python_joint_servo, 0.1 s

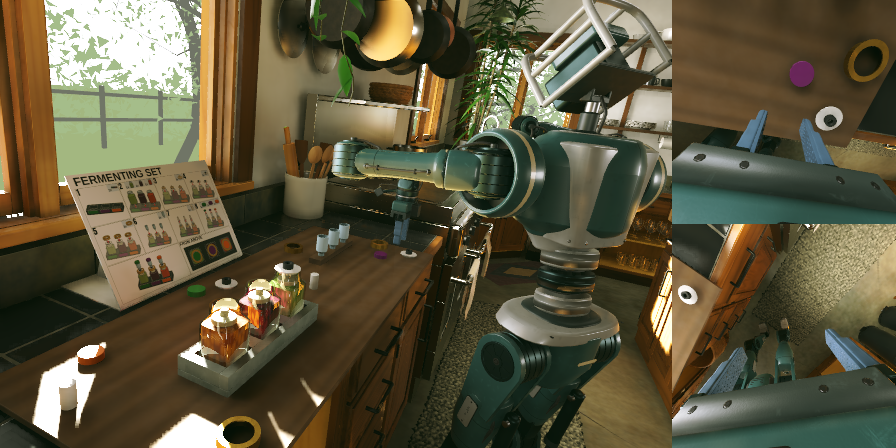R joints 104 55 -86 122 -75 98 -111, 364 -202 254, 0 0 -100, 0 -100 0, 110. L joints 85 41 -96 108 -96 83 106, 425 149 95, 0 0 -100, 61 -79 0, 46. Torso joints 503. Base. Camera -576 888 476, 85 -44 -28, -43 -90 11
right.servo_j([1.808, 0.958, -1.507, 2.136, -1.316, 1.713, -1.940])
right.gripper.move(0.110)
left.servo_j([1.485, 0.714, -1.674, 1.890, -1.680, 1.441, 1.845])
left.gripper.move(0.046)
torso.move(0.503)
base.move(0.000, 0.000, 0.000)

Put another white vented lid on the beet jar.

left.servo_j([1.456, 0.535, -1.668, 1.717, -1.696, 1.422, 1.784])
